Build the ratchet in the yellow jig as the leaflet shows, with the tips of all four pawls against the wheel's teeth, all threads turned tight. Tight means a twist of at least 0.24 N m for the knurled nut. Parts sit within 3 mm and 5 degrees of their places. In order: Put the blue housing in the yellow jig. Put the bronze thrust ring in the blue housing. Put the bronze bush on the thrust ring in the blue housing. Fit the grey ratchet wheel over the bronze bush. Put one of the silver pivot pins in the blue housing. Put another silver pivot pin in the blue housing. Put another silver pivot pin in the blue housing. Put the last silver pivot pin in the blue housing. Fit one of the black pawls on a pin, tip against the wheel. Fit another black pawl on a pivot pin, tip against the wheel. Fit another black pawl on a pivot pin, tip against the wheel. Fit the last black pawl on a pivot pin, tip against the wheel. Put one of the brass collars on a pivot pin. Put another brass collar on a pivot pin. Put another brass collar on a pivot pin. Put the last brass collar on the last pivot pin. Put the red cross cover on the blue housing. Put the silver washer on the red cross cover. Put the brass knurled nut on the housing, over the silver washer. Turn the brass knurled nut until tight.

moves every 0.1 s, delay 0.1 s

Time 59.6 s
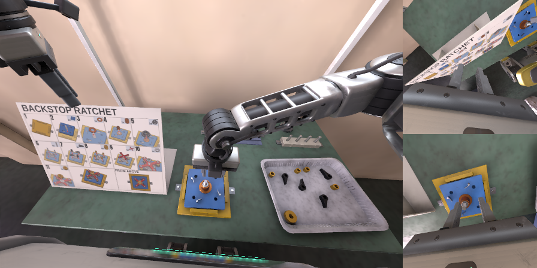C551 R514602294500600502600501492041e581530300 L432546310500600500564500423030e382508261 E504550

R546498533503503499500e541494480
R545500533503503499500e537496479
R545501532503504499500e532496479
R545500533504504499504
R545500533504503499500
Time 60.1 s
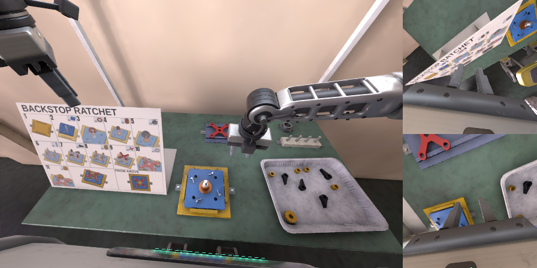C551 R538601312501600507599500485042e603527290 L432546310500600500564500423030e382509261 E504550

R546500533503503499500
R546500533503503499500
R545500532503503499503
R544500532503504499500
R545500533504504499500e507499492
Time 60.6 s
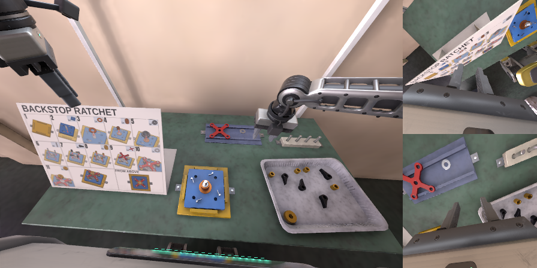C551 R563601331503599513598500480048e614527280 L432546310500600500564500423030e382508261 E504550

R545500533504503499500
R545500532503503499503
R545500532503504499500
R545501533504504499500
R545505533504503499500
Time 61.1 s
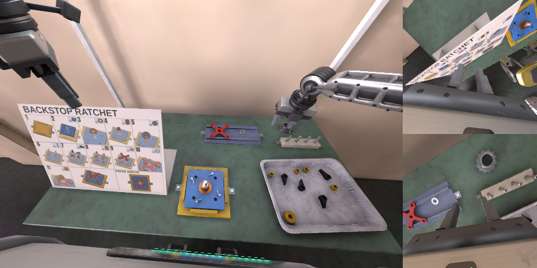C551 R588602349505598518596500473051e617529277 L432547310500600500564500423030e382509261 E504550

R541513530503503499503
R535523526503503499500
R525529519503503499500
R513528511503502499500
R504521504502501499500
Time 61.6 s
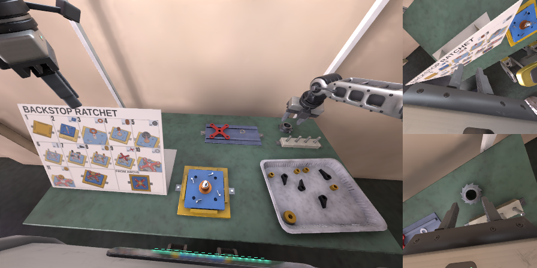C551 R606613362507597523595501467054e612536281 L432547310500600500564500423030e382509261 E504550

R500510501
hold
hold
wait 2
R501506502
R502511504500501500500
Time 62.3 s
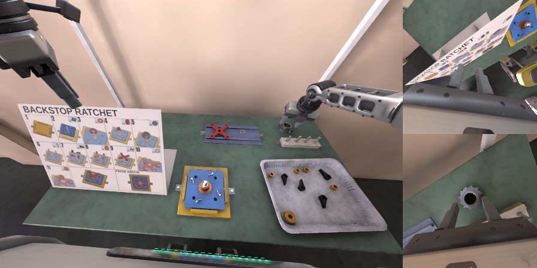C551 R607617363508597524594500467054e611539282 L432547310500600500564500423030e382509261 E504550

R502514504
R502512503
R501507501
hold
hold
